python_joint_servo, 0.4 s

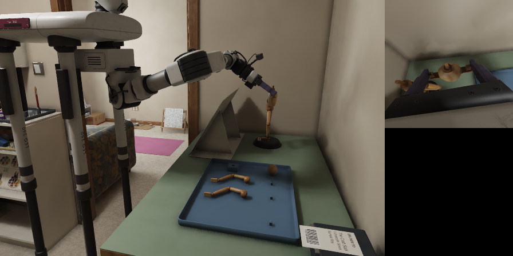R joints 27 109 -83 112 55 -85 -97, 800 237 294, 82 2 -58, 7 -99 7, 97. Torso joints 668. Base. Camera 786 -991 477, -25 93 -28, 96 26 -1
arm.servo_j([0.471, 1.899, -1.456, 1.952, 0.962, -1.484, -1.697])
arm.gripper.move(0.097)
torso.move(0.668)
base.move(0.000, 0.000, 0.000)

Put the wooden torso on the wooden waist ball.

arm.servo_j([0.229, 1.881, -1.404, 1.755, 0.944, -1.610, -1.610])
arm.gripper.move(0.087)
